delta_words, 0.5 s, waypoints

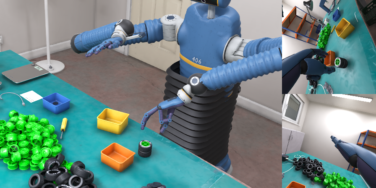R -67 636 1347, 7 71 -70, -60 -53 -60, 32, tips 62 120 84, 27 161 111, 4 172 117, -18 162 112. L 156 853 1245, -9 95 -29, 100 7 -5, 65, tips 17 -49 144, 25 -128 136, 6 -131 141, -9 -28 62. Camera 979, 3 49 87, 100 -7 0

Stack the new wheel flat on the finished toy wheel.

R right 1 near 1 tipaway 0 open 1t501500500i500500500m500500500 L right 48 up 47 away 13 tipnear 5 tipleft 5 close 1t500500500i500500499m500500500r500501500
